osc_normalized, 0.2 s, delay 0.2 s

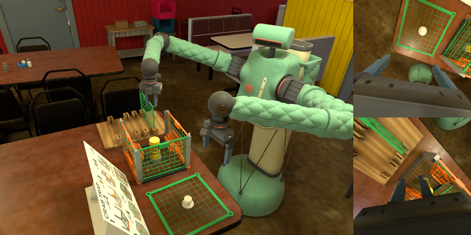R 795 -147 255, 1 0 -100, -72 70 -1, 34. L 799 375 287, 0 0 -100, 0 -100 0, 110. Camera 1337 916 903, -47 -71 -53, -84 55 0

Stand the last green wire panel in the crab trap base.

[-0.104, -0.333, 0.001, 0.008, -0.005, 0.288, 0.39, 0.000, 0.001, 0.000, 0.000, 0.000, 0.000, -1.00]
